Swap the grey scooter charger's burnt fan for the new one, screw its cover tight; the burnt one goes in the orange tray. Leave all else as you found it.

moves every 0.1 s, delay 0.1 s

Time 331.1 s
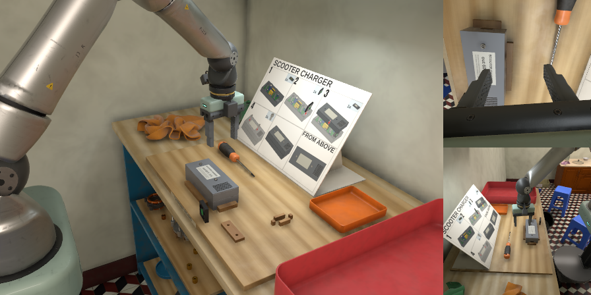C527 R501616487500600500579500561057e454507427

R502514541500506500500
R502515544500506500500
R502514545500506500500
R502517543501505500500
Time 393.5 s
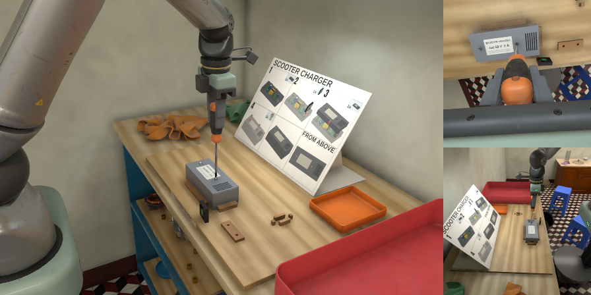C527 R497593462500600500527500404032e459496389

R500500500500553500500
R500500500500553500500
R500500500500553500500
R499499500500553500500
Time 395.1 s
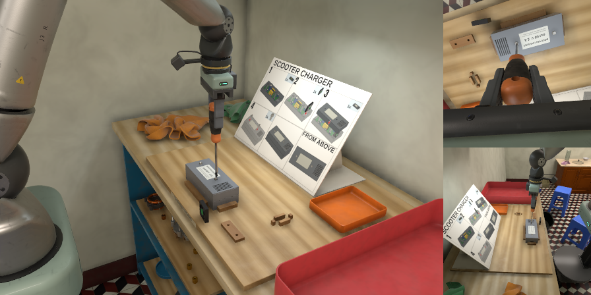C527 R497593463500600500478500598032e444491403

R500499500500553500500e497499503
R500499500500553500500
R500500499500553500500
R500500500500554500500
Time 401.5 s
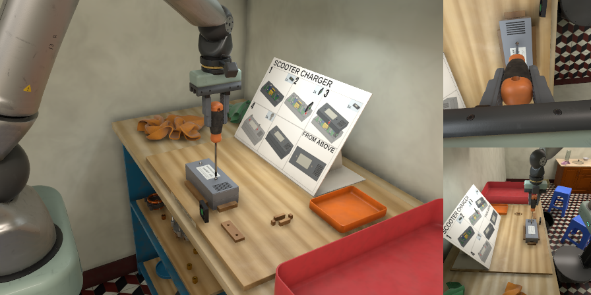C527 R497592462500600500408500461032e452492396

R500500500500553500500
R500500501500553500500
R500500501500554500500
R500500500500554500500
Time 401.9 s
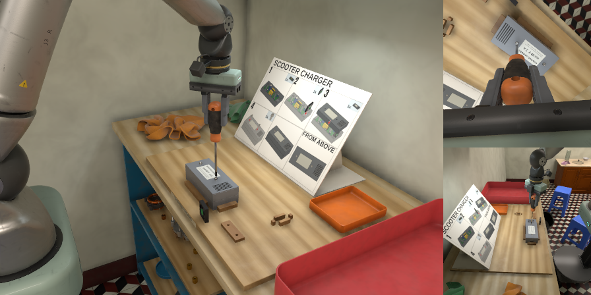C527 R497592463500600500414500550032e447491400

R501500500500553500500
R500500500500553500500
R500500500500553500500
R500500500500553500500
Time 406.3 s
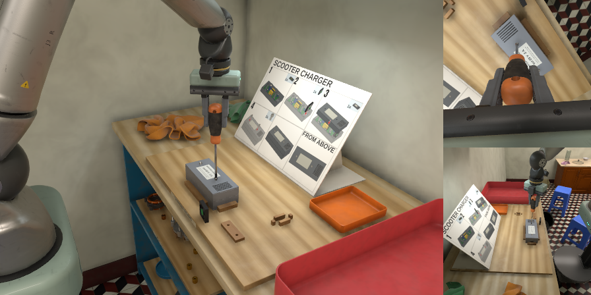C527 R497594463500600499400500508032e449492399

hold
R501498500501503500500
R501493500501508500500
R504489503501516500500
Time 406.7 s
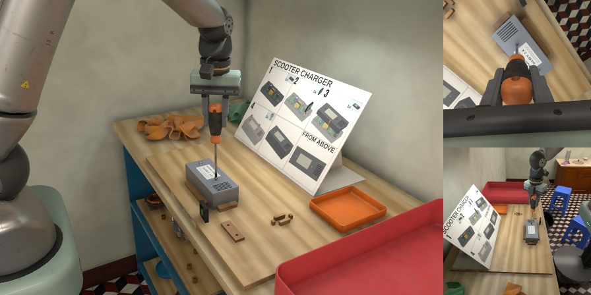C527 R497593463500600499401500511032e449492399

R509489507500524500500
R513493512500533500500
R515498514500540500500
R516500514500542500500
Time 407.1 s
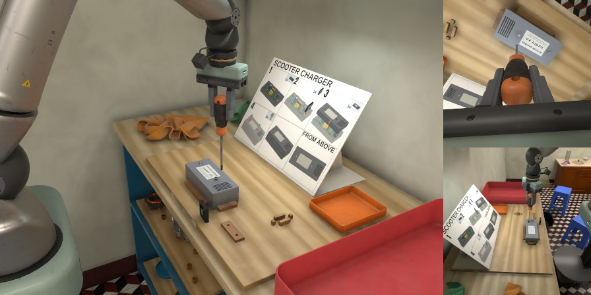C527 R501589466500600500414500551032e449492402

R517500514500543500500e510509513
R516500514500543500500
R516500514500543500500
R515500514500543499500
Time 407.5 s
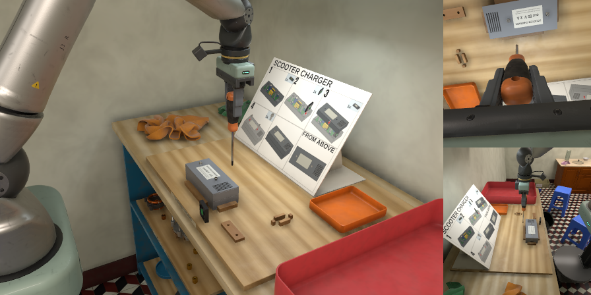C527 R509589474499600500472500596032e454498410

R516500514500543499500
R517500514501543500500
R516500514501543500500
R516501514500543500500
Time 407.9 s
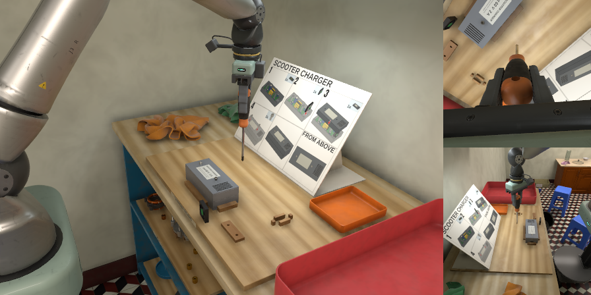C527 R516589479499600500529500596032e456502416

R515504514500543500500
R515514513500541499500
R513524511500536499500
R508531507500522500500
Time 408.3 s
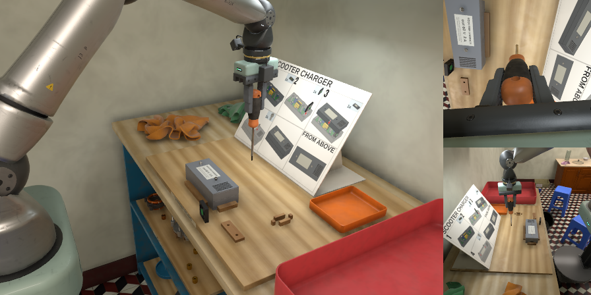C527 R522594485500600500580500560032e458508425

R503533503
R501527500
R500518500
R500508499
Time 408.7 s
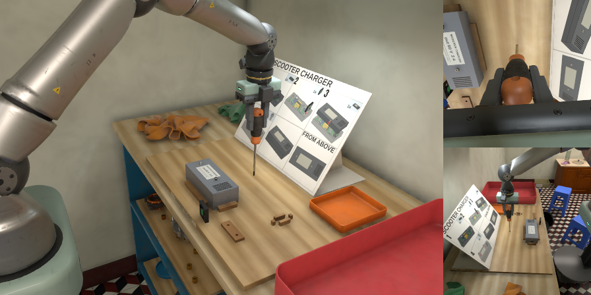C527 R524607487500600500587500549032e461514430

hold
hold
R500502500
R499502501500500500507
R496503507
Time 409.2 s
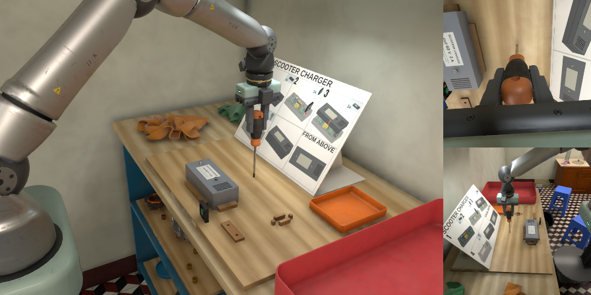C527 R524607487500600500587500549032e461514430

R492504514
R488506521500500500500
R485509527
R483513530
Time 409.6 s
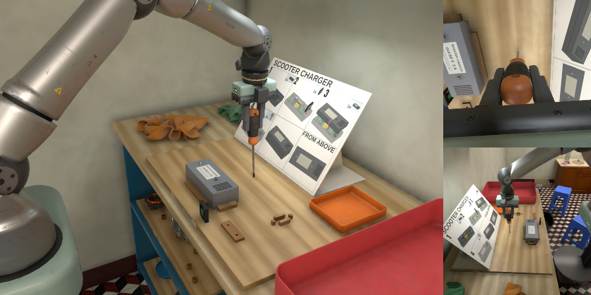C527 R520608493500600500587500549032e460517435

R483517532
R483521532
R483526531
R484530528
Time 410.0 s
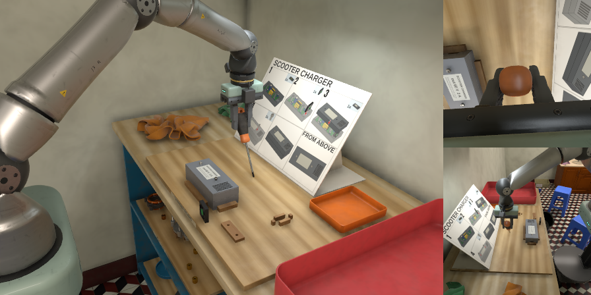C527 R513614506500600500587500549032e458523441

R486532525
R489534521e503525514
R491535518e504525512
R493533513
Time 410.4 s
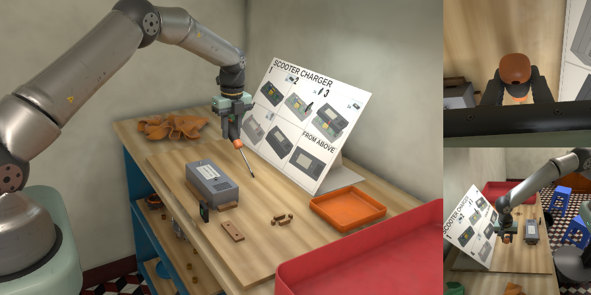C527 R506630517500600499587500549032e458536451

R494530510
R497525506
R498520504
R499511502
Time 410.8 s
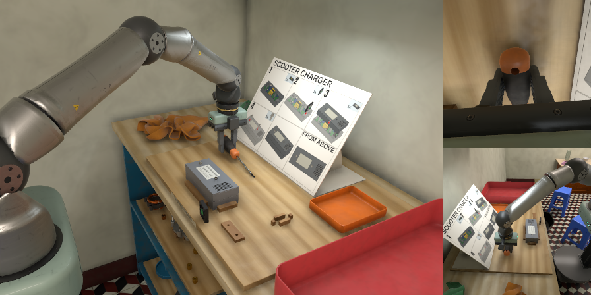C527 R504641521500600500587500549032e458543454

hold
hold
R500500500500500500516
hold
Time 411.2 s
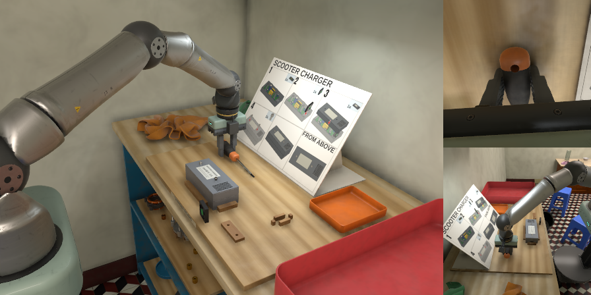C527 R504644521500600500587500549032e459544455

hold
hold
R500497500
R500482500
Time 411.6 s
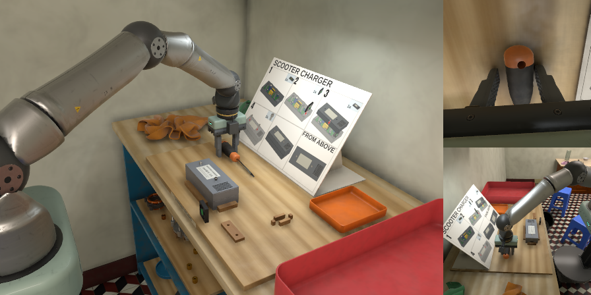C527 R504644521500600500587500549048e459545455

R500466499500500500540
R499457494500500500540
R497457487500500500519
R494471471
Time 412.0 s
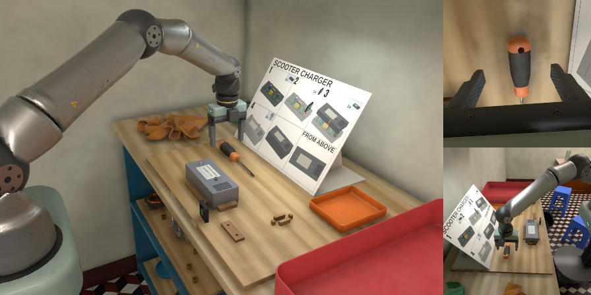C527 R503629520500600500587500549096e456532450

R491488456
R489497449
R489499448
R489500448
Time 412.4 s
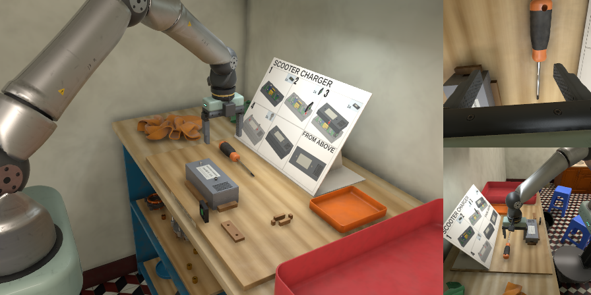C527 R500624503501600501587499549096e453518441

R489500449
R489500449
R489501452
R492505463
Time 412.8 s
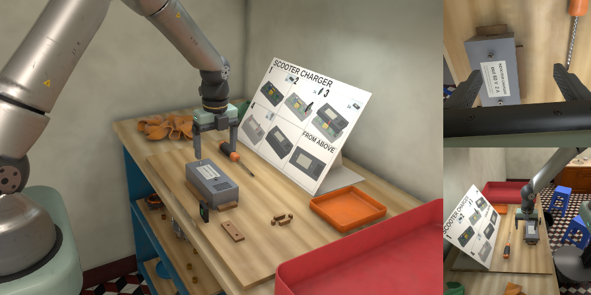C527 R496624480501600501587499549096e450506429

R495510478
R498508490
R499503497
hold
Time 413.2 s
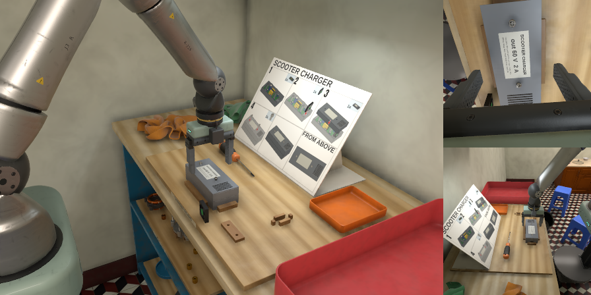C527 R493627469500600501587499549096e449502424

R500500500
R500501500
R500511501e508506503
R500522501
R501524500500499500500
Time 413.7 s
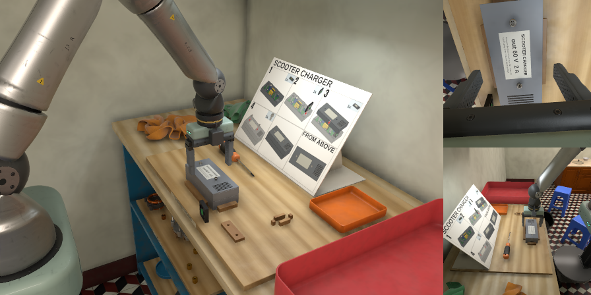C527 R493629469500600500587500549096e450503425

R500520500
R500511500
R500504500
R500500500
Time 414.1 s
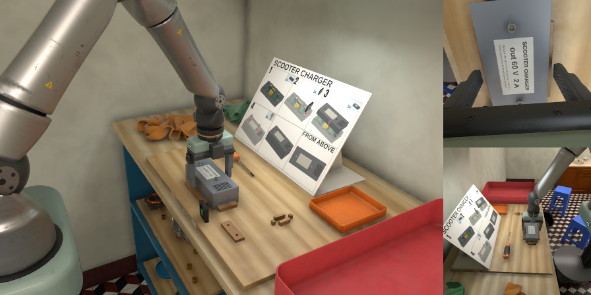C527 R493637469500600500587500550096e454508428

R500500500500500500460
R500500500500500500460
R500500500500500500460
R500500500500500500490
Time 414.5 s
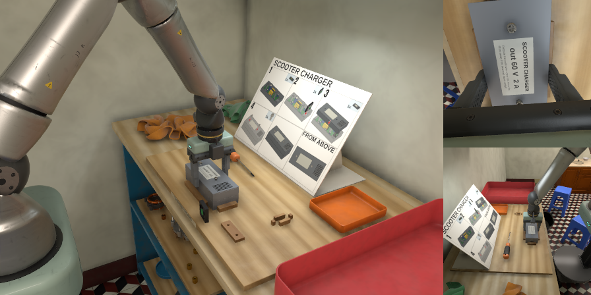C527 R493637469500600500587500550074e454508428

R500500500500500500490
R500500500500500500490
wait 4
R500495500
R500489500
R500486500
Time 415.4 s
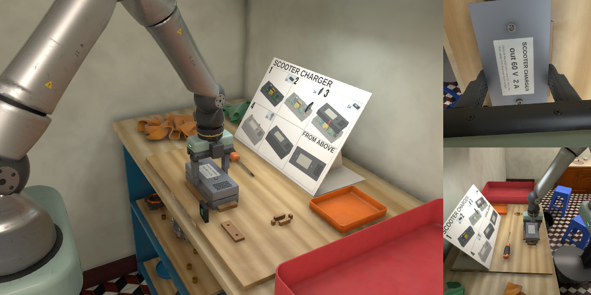C527 R493636469500600500587500550074e454507428

R500486500
R500484500
R500483500
R500489500
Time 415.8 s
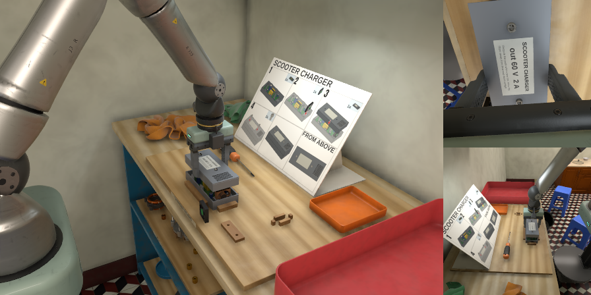C527 R493629469500600500587500550074e451504425

hold
hold
hold
R492499514
R484499529
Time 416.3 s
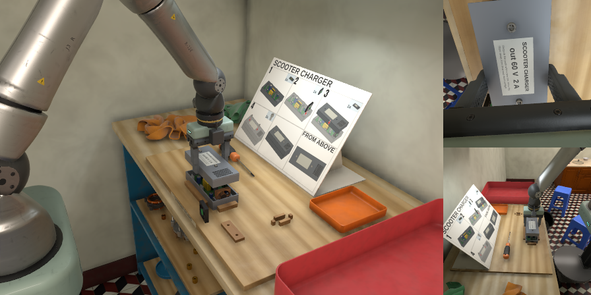C527 R493627469500600500587500550074e450503424

R479500539
R478499542
R476499544
R475499545
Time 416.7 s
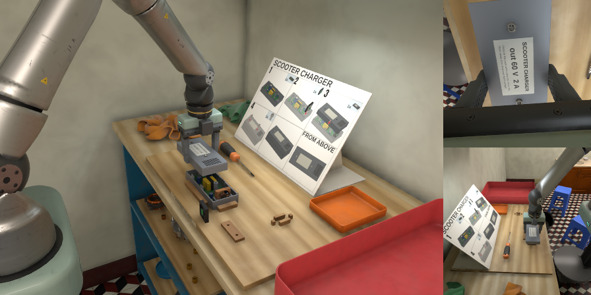C527 R485627484500600500587500550074e446506432

R476500544
R477502542
R481515534
R487529524
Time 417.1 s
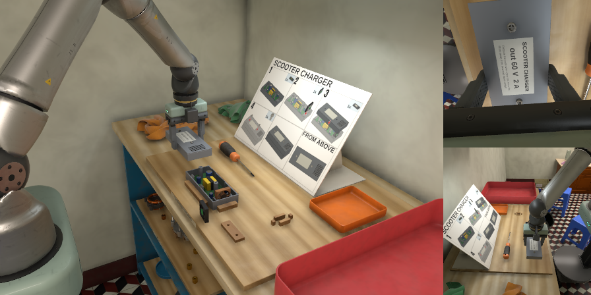C527 R474627504500600500587500549074e440512442

R494533513e506521516
R498529504
R501520500
R500514499
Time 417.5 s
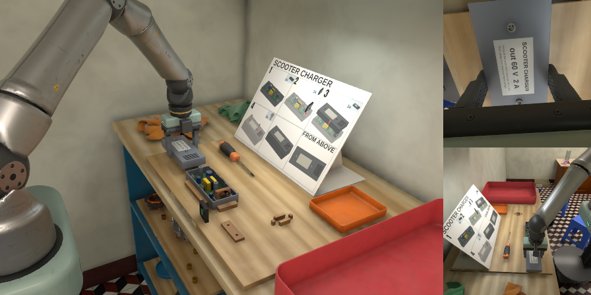C527 R470640510500600500587500550074e441521450

R500507499
hold
hold
hold
R500500500500500500523
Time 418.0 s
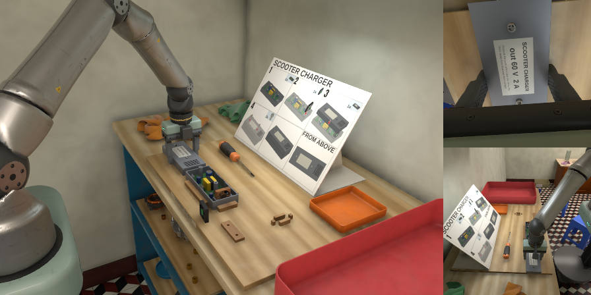C527 R470644510500600500587500550074e442523451

hold
hold
hold
R500491500
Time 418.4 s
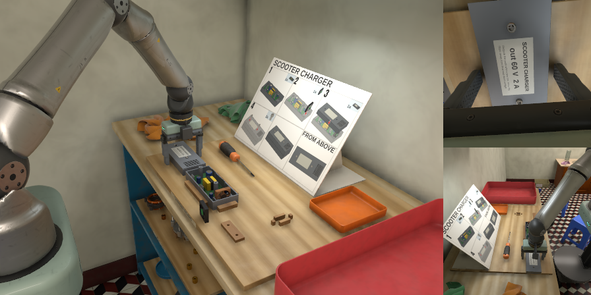C527 R470644510500600500587500550097e442523451

R500475500
R502463496500500500460
R506458490
R512467478
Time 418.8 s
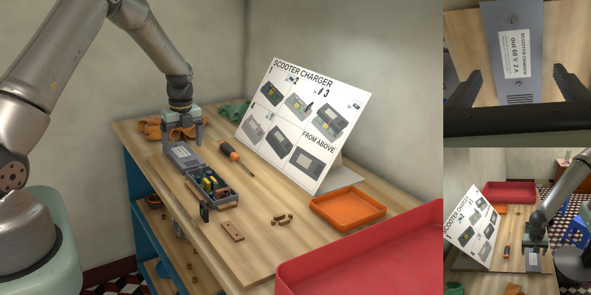C527 R471632509500600500587500550080e440517447

R518484465
R523496457
R525500456
R525500456
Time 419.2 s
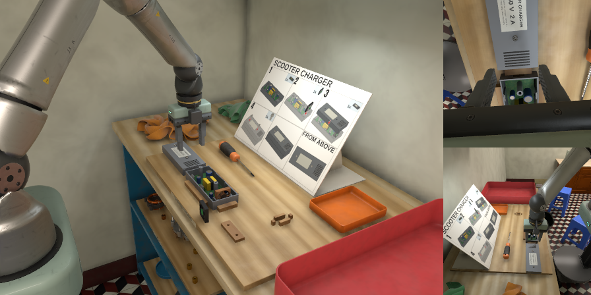C527 R480625493500600500587500550057e442508437

R524500455
R524500455
R524500455
R524500456e514493477
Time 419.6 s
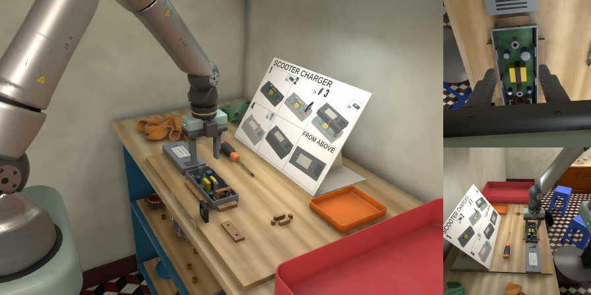C527 R492625471500600500587500550057e448502425

R524500456
R521503463
R513509475
R507510487
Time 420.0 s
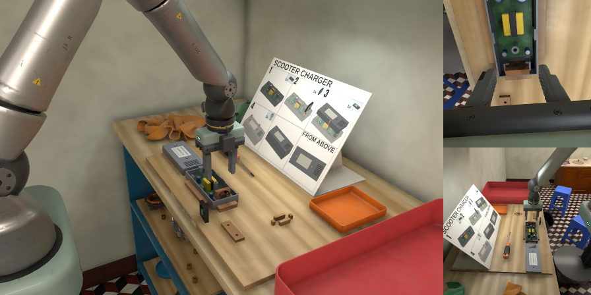C527 R501626456500600501587500549057e453501418

R503505495
hold
hold
R500509500
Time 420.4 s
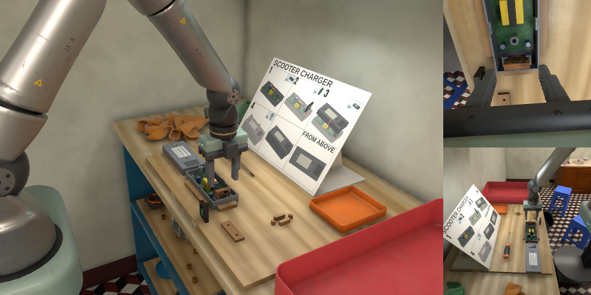C527 R502628454500600500587500550057e455502417

R499519500
R499521500
R500516500
R500509500
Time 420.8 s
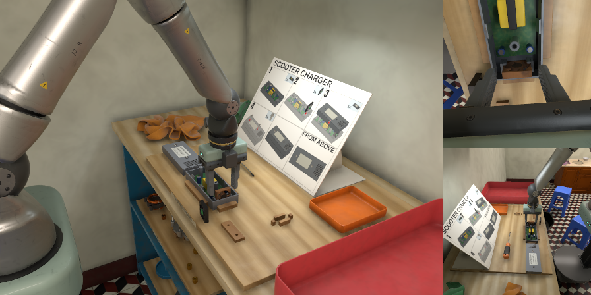C527 R502636454500600500587500550057e458505421

hold
R500500500
R500500500500500500460
R500500500500500500460
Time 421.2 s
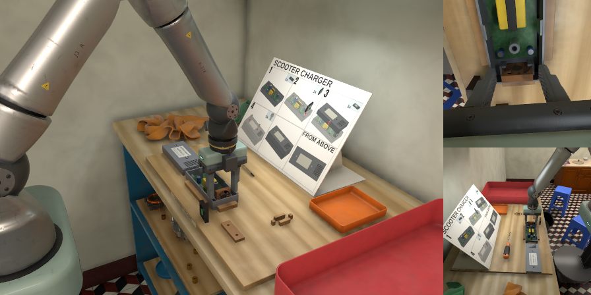C527 R502637454500600500587500550057e459506421

R500500500500500500460
R500500500500500500490
R500500500500500500490
R500500500500500500490
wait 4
R500489500
R500478500
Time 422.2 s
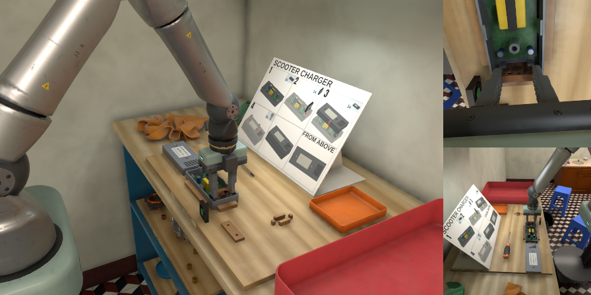C527 R502637454500600500587500550039e458505420

R502469499
R509467499
R526477496
R543490493
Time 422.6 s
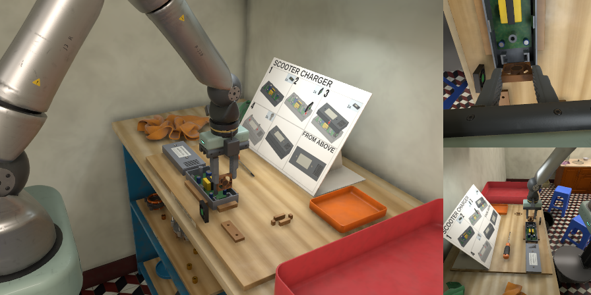C527 R503625454500600500587499550039e454500416

R552498492
R553499491
R553500491
R553500491
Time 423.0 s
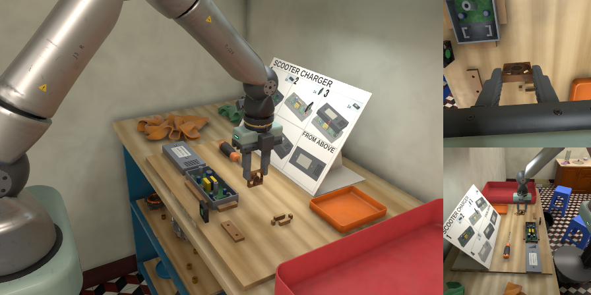C527 R524622451500600500587500550039e464506415

R553501492
R553501492e531530495
R553500492
R553500491
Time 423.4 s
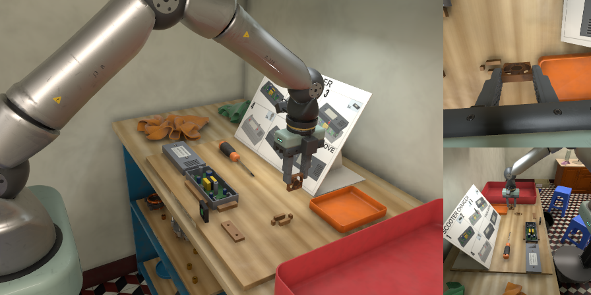C527 R548622448500600500587500550039e477519414

R553500492
R550503492
R534512495
R516519498
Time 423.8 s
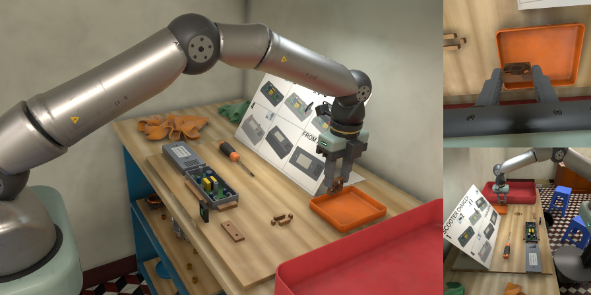C527 R573623444499600500587501549039e493542413

R505514500
hold
hold
hold
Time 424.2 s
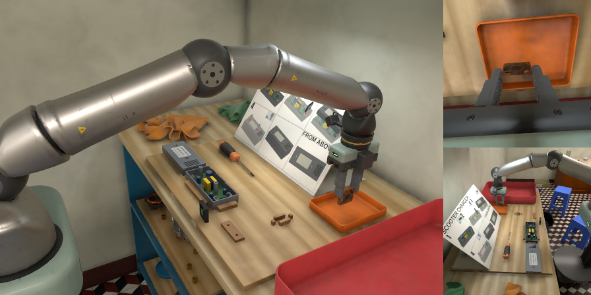C527 R576628444500600500587500550039e494545413

R500509501
R500518501
R500519500
R500514500
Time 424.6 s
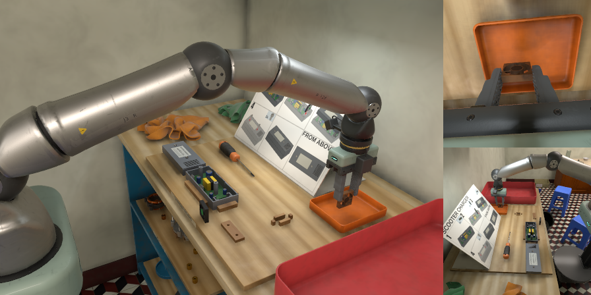C527 R576633444500600500587500550039e495548413

R500510500
R500508500
R500505500
hold
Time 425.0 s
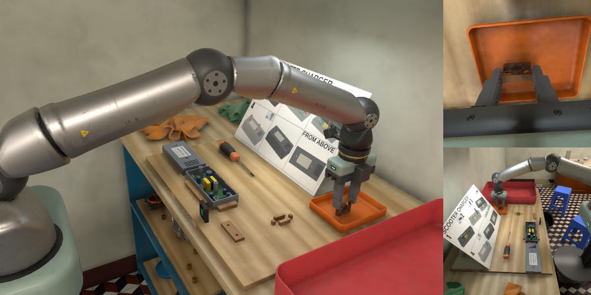C527 R576637444500600500587500550039e495549414

hold
R500501500500500500519
R500498500
R499482500
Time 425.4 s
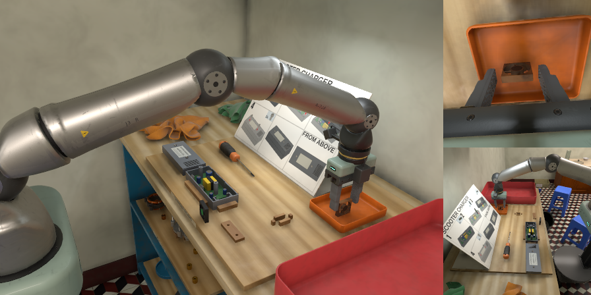C527 R576637444500600500587500550058e495549414

R494468499500497500500
R476472499500489500500
R457485498500480500500
R448493498500476500500
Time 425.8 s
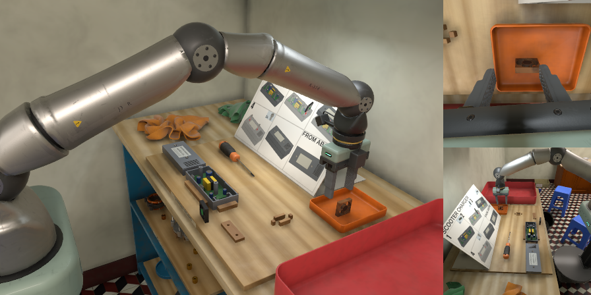C527 R568627443500600500580500559058e491538413

R446498497500475501500
R446500497499474501500
R446500497499474500500e476466487
R446500497500475500500e477470487
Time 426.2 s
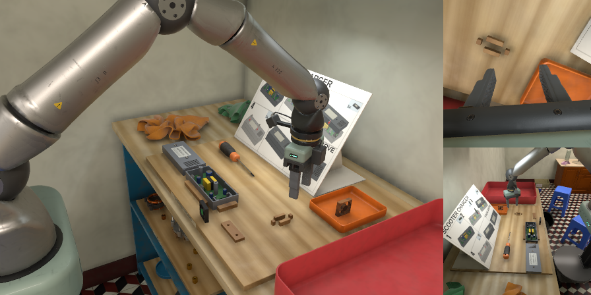C527 R541626442501600500547500588058e476514407

R446500496500475501500e476473489
R446500497500475501500e477476490
R446500497500475501500e477479491
R446500497499475501500e477481492
